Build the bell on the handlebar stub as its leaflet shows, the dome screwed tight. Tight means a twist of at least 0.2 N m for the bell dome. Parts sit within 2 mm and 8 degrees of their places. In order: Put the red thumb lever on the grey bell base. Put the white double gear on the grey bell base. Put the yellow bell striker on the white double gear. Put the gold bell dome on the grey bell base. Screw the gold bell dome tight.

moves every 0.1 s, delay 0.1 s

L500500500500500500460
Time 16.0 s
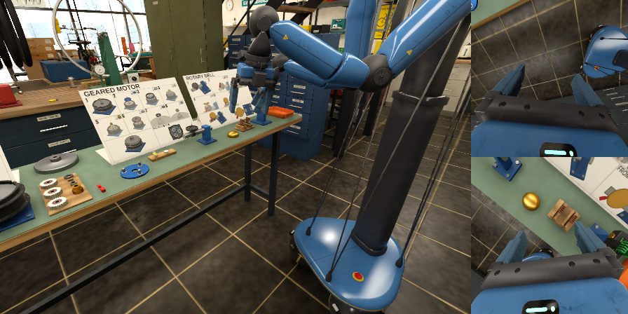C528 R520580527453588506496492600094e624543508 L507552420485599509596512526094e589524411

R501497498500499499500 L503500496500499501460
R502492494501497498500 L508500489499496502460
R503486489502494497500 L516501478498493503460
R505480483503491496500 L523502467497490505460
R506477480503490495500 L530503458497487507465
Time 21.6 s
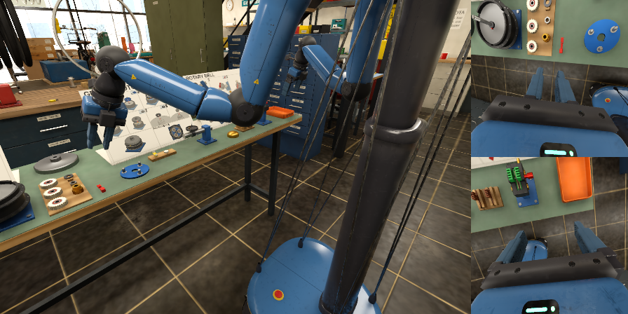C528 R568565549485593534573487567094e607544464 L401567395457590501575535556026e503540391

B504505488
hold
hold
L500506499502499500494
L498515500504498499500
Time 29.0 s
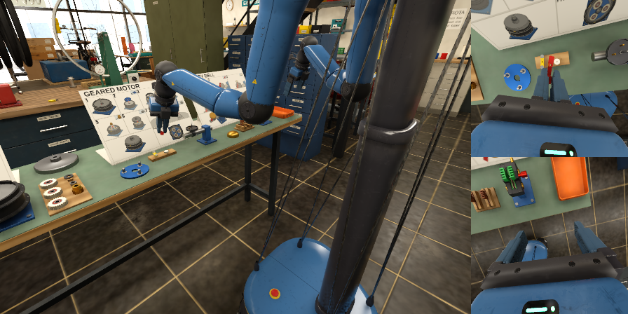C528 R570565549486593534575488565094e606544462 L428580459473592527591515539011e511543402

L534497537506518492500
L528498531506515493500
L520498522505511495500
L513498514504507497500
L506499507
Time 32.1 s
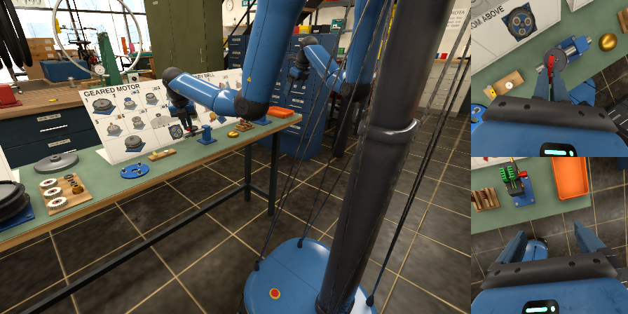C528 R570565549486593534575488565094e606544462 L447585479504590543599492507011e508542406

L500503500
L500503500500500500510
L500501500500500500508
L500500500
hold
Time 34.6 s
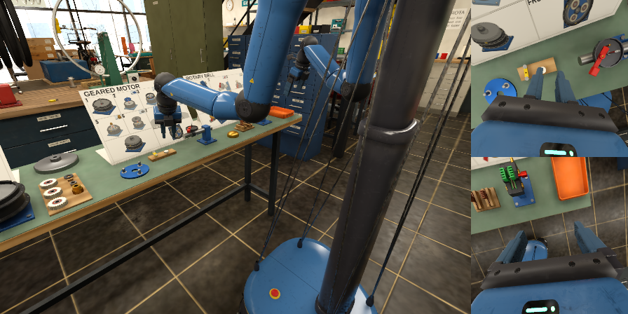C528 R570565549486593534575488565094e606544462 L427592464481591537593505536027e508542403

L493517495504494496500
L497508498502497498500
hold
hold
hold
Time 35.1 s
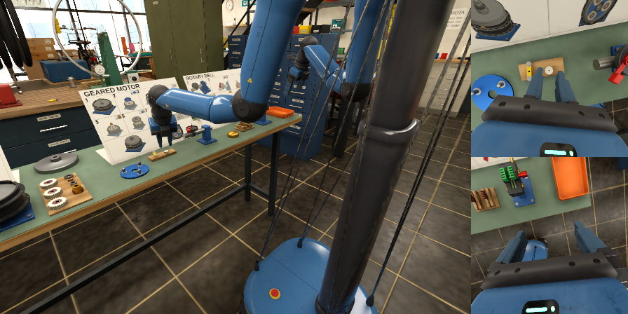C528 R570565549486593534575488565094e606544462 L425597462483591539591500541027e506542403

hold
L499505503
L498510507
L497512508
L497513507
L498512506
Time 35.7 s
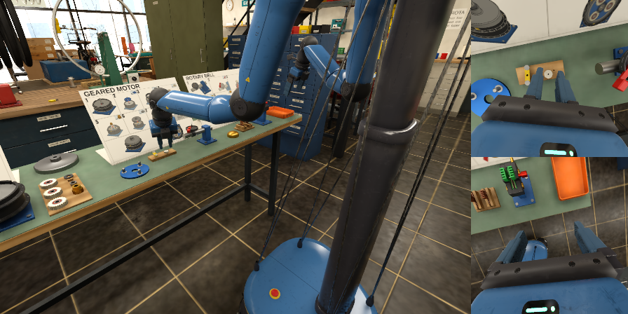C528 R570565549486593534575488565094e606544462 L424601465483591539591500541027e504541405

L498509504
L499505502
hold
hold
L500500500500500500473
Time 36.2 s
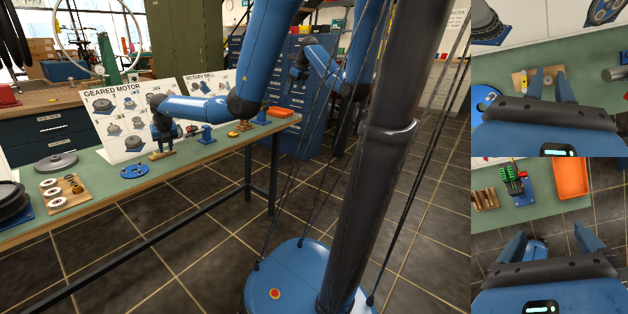C528 R570565549486593534575488565094e606544462 L423605467483591539591500541027e503540406

hold
hold
hold
hold
hold
hold
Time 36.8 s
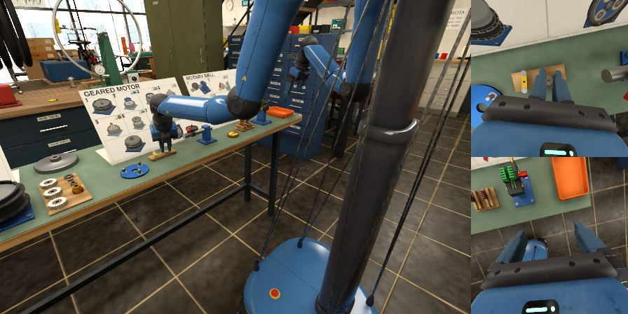C528 R570565549486593534575488565094e606544462 L423605467483591539591500541017e503540406

hold
L500491500
L501482501499500501500
L505473505498500503500
L509465510496500506500
L511459514495499507500
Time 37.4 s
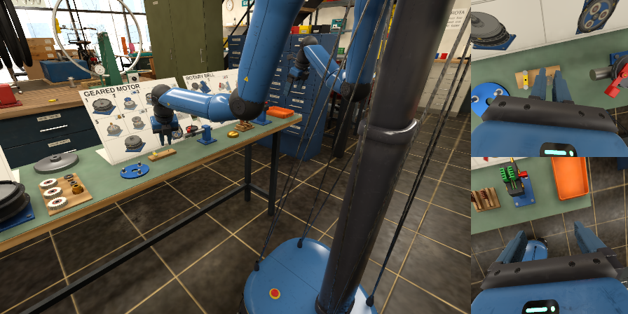C528 R570565549486593534575487565094e606544462 L425593469478591536591506541017e506541405

L514458518495499506500
L520464524
L525473529
L528487533503501496500
L529499534505501493500
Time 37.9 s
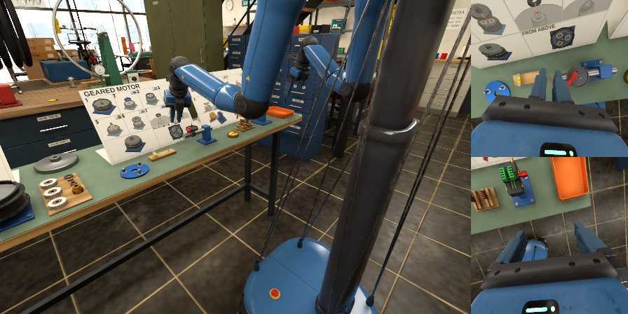C528 R570565549486593534575488565094e606544462 L435577481473591532590512542017e508541409

L524505528505501493500
L517505519504501494500
L510507510503500496500
L505509503
L502511499
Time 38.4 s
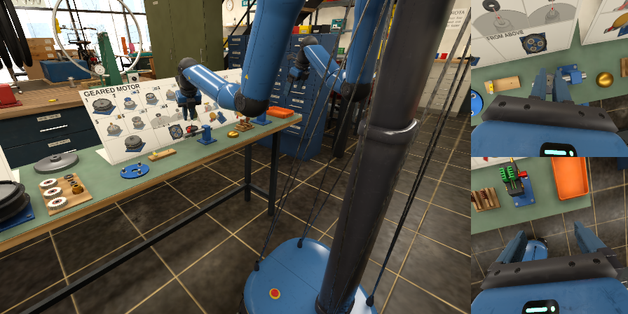C528 R570565549486593534575488565094e606544462 L445581492482591538591500542017e509541411

L501509498
L500505499
hold
L500500500
hold
hold
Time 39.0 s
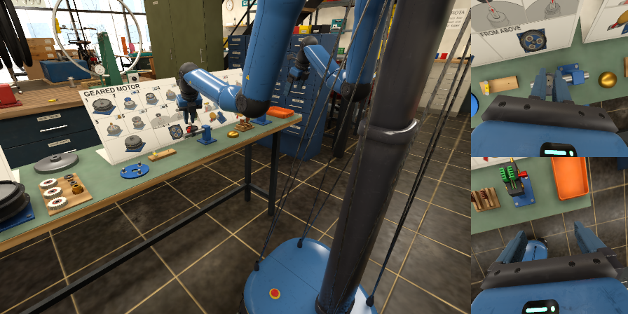C528 R570565549486593534575488565094e606544462 L446583492482591538591500541017e509541411

L500500500
L500501500
L500502501
L500503500
L500503500
L500503500
hold
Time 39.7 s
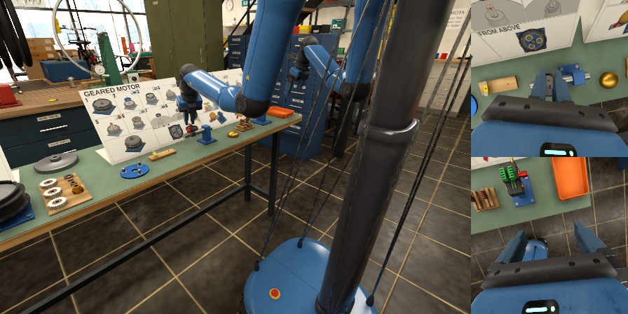C528 R570565549486593534575488565094e606544462 L446585492482591538591500541017e509541411

hold
L500500500
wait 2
L500502500
L500503500
L500503500
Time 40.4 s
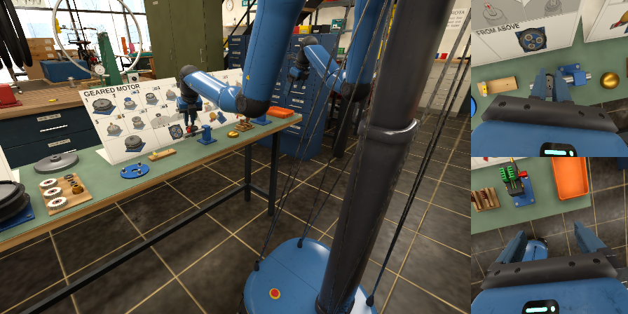C528 R570565549486593534575488565094e606544462 L445586492482591538591500541017e509541411

L500503500500500500510
L500502500500500500506
hold
hold
hold
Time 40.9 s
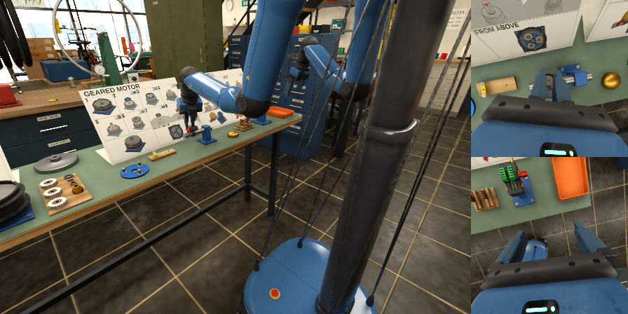C528 R570565549486593534575488565094e606544462 L445587492482591538591500541019e510541411

hold
hold
hold
L501491496
L501483492499500501500
L493477487496500504500
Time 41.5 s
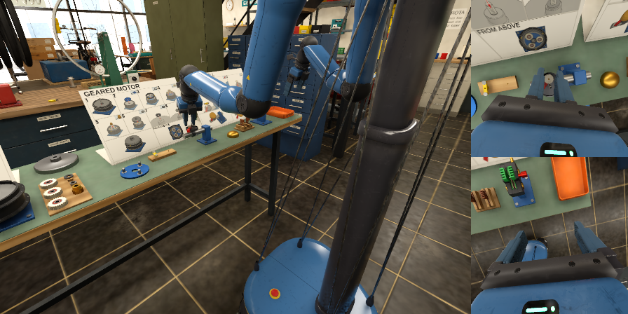C528 R570565549486593534575488565094e606544462 L446583490482591538591501541023e510541410

L483475481494499507500
L472481473493496505500
L464491465493494500500
L461498462494492497500
L462504462493492495500
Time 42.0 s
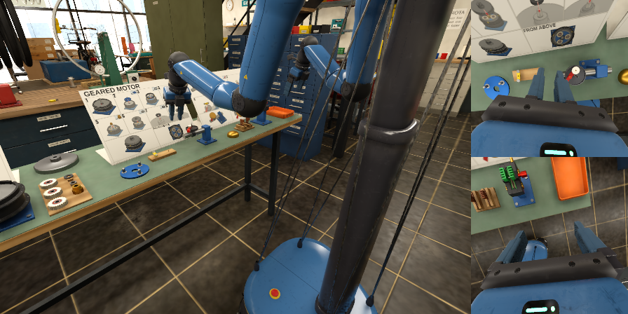C528 R570565549486593534575488565094e606544462 L430575474476594525587510548023e504540410

L466513464491493491500
L471521467489494488500
L479524474488496488500
L487524482489498488500
L493519489492499491500
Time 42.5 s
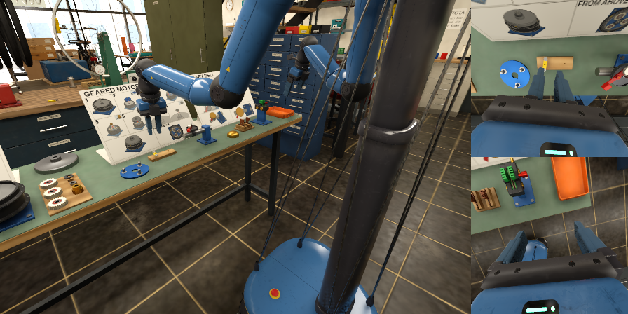C528 R570565549486593534575488565094e606544462 L417585459492599507584503554023e491535414

L497512494495500495500
L500505497498500498500
L501500499499500499500
hold
hold
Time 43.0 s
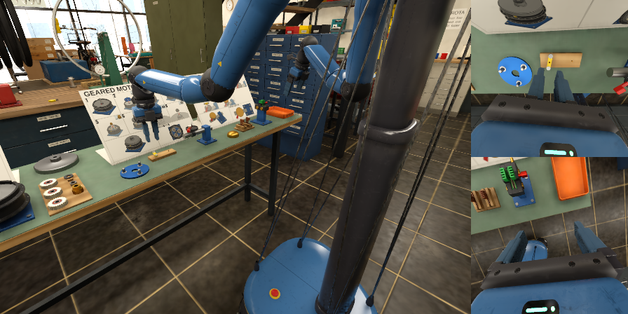C528 R570565549486593534575488565094e606544462 L416590457500600500584500555023e485531417

hold
L499507500
L500514500
L500520500500499500500
L500524501
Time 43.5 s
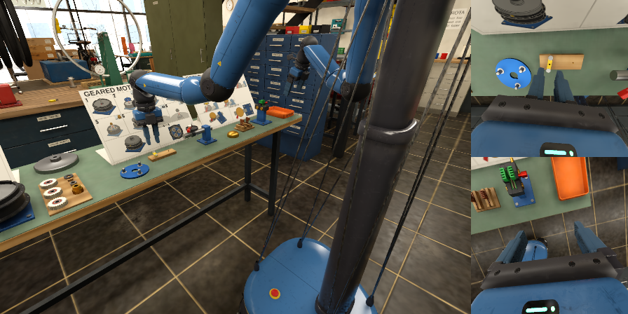C528 R570565549486593534575488565094e606544462 L415594457500600500584500555023e484531417

L500523500501499501500
L500518500
L500514500500499500500
L500510500
L500506500
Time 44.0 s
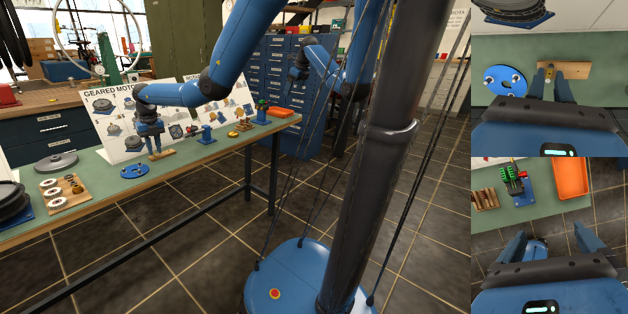C528 R570565549486593534575488565094e606544462 L415605457500600500583500556023e483530418

hold
hold
L501499500500500500477
hold
L500500500
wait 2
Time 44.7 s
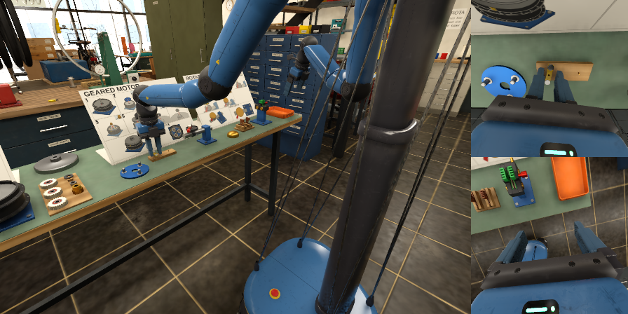C528 R570565549486593534575488565094e606544462 L415606457500600500583500556023e483530418

hold
hold
hold
L501491500500501501500
L502482502501504502500
L505474506503511505500
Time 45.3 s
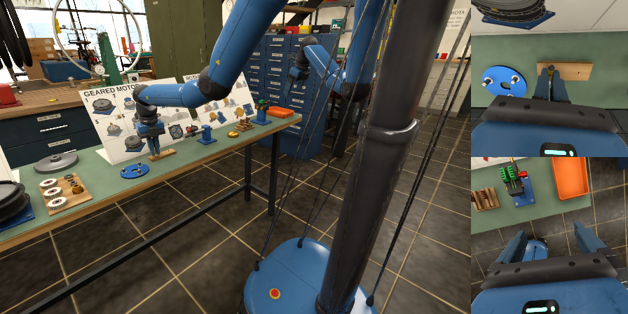C528 R570565549486593534575488565094e606544462 L415603457499600500583501555010e485531417

L508468510505519509500
L511460514506527513500
L513454517506531515500
L516452519504534516500
L519454521500536516500
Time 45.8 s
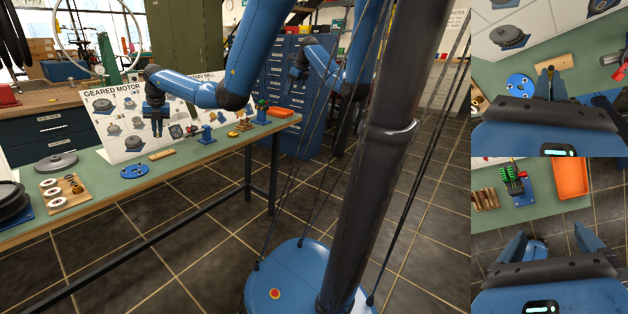C528 R570565549486593534575488565094e606544462 L421582464480597515597518515010e499538411

L525462526495539513500
L532472530490541509500
L538486532486542502500
L540500532483541495500
L534512526483536492500
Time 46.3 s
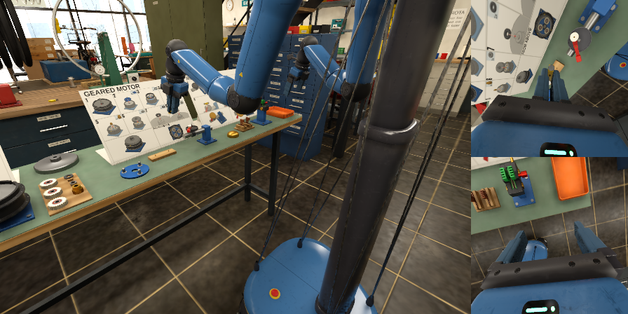C528 R570565549486593534575487565094e606544462 L438567479479596517576527441010e502538418

L527520519484531492500
L518522511488523494500
L510519505492515496500
L505514502495509497500
L502508501498504499500
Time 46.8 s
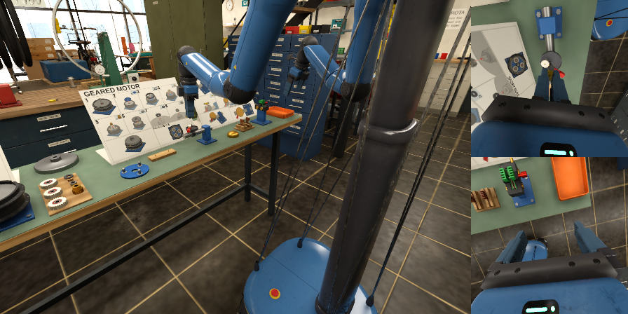C528 R570565550486593534575488565094e606544462 L448577487494600500545503411010e501535425

L501505500499501501500
L501505500
hold
hold
hold
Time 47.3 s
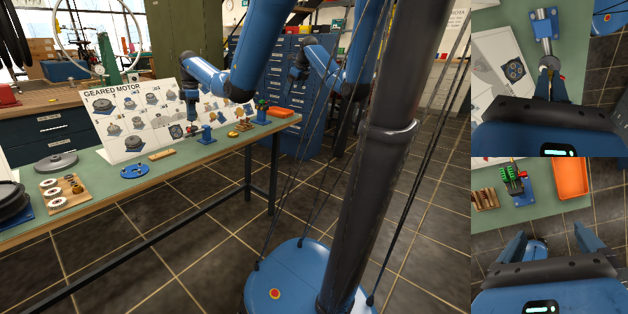C528 R570565549486593534575488565094e606544462 L449580487494600497541500409010e501534426

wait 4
L499501500
L499503499499501501500
L499504499
L500504500500500501500
L501503500
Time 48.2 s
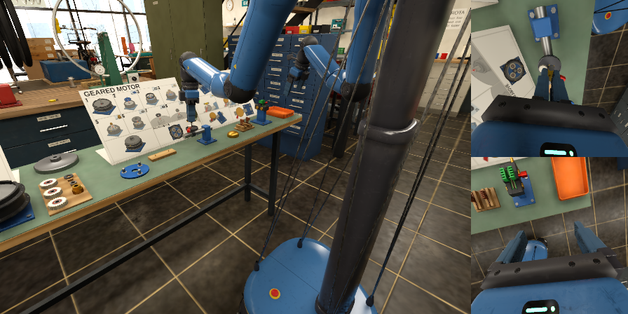C528 R570565549486593534575488565094e606544462 L449581487493600497540500409010e501534426

L501503500
L500503500500500499500
L500503500501500497500
L500503500502500495500
L500503500503500495500
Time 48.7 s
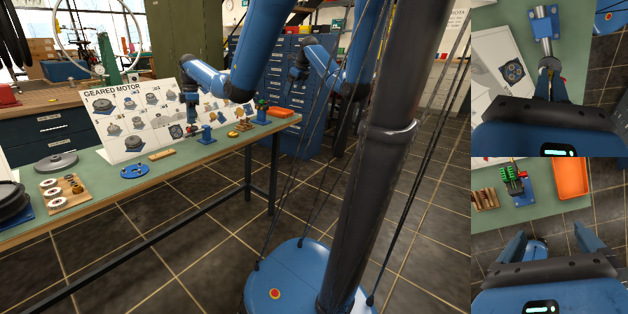C528 R570565549486593534575488565094e606544462 L449583487495600498541500409010e500534426

L500505500502500496500
L500506499
L500504500
L500501500
hold
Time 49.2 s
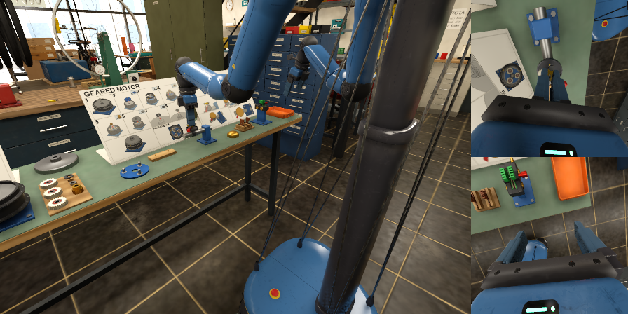C528 R570565549486593534575488565094e606544462 L449586487500600500541500409010e499534425

hold
L500501500
L500503500
L500503500
L500501500500500500510
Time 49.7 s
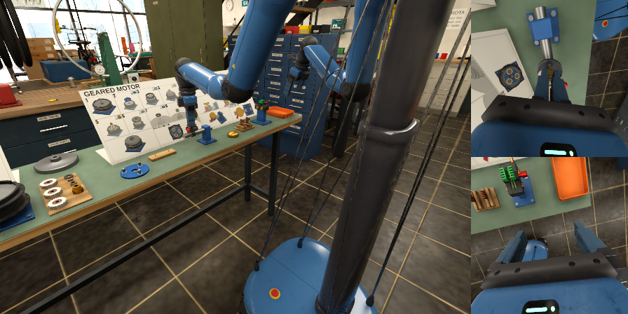C528 R570565549486593534575488565094e606544462 L449586487500600500541500409010e499534425

L500500500500500500506
hold
hold
hold
hold
hold
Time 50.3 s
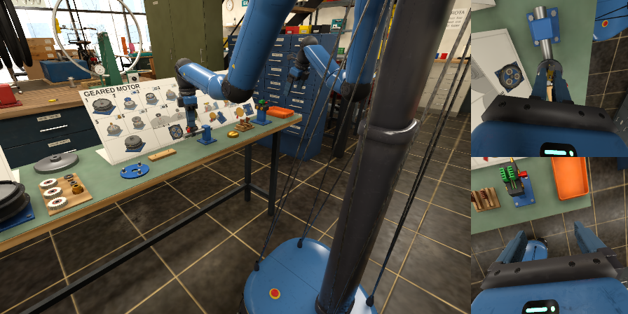C528 R570565549486593534575488565094e606544462 L449587487500600500541500409016e499534425

hold
L500492499
L502485501501499500540
L510486507504495502540
L520492514508491504540
L530497522512486505540
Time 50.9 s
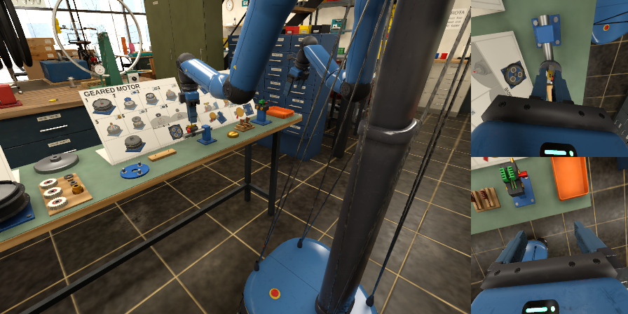C528 R570565549486593534575488565094e606544462 L451582489498600504545505411020e500535425

L537500527515483505540
L541501528513482503531
L542502527510481499500
L543505527505480495500
L542510525501479492500
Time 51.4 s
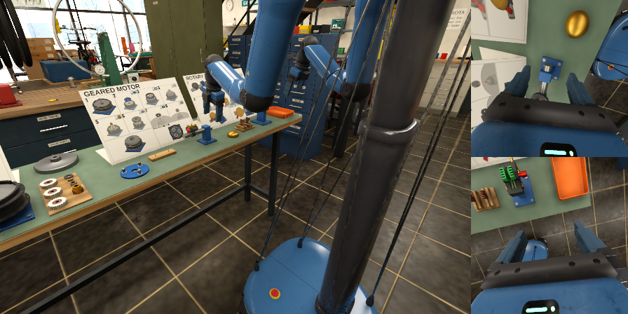C528 R570565549486593534575488565094e606544462 L475583505489597522574523437072e514539420

L538519521495477491500
L532528516491476490500
L524529511490478491500
L516526506490482494500
L510519503493488496500
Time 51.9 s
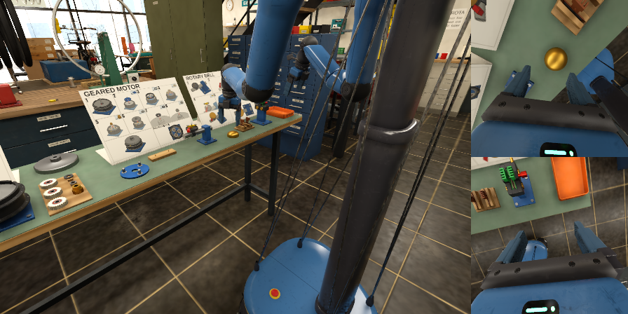C528 R570565550486593534575488565094e606544462 L491596513498600505596503471072e514534433

L506512501496492498500
L503505500498496499500
L501501500
hold
hold
hold
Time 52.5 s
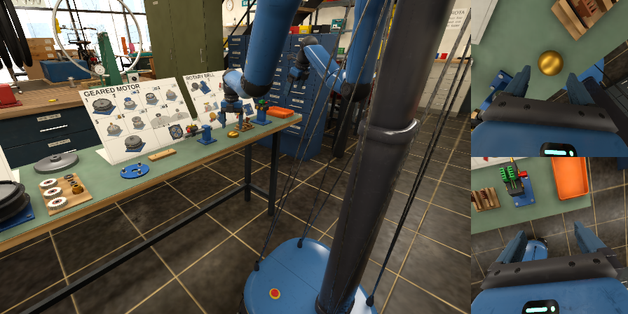C528 R570565549486593534575488565094e606544462 L493600513500600500598500478072e514532436

L501506502
L502512505
L502515505
L501515504
L500514501
L500510500
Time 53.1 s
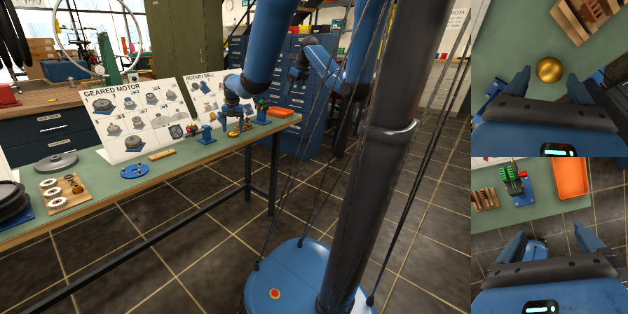C528 R570565549486593534575488565094e606544462 L493607515500600500597500478072e513530440

L500505500
hold
L500500500
L500500500500500500460
L500500500500500500460
L500500499500500500460
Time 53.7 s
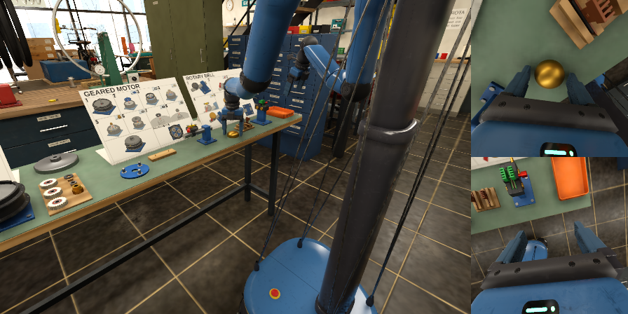C528 R570565549486593534575488565094e606544462 L493609515500600500597500478072e513530440

hold
L500500500500500500460
L500499500500500500490
L500499500500500500490
L500500500500500500490
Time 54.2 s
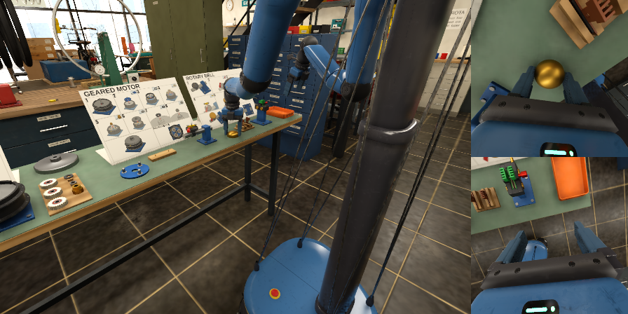C528 R570565549486593534575488565094e606544462 L493609515500600500597500478058e513530440

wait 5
L500491500
L499481500
L495472498504498502500
L490466496508495503500
L485459493512493504500
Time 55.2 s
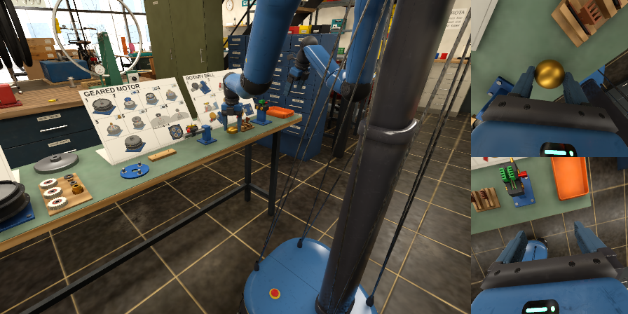C528 R570565550486593534575488565094e606544462 L492600515498600505598503480058e514534434

L481453492515491505500
L478452490516489504500
L475453487514488503500
L469459483510487501500
L463467479505486499500
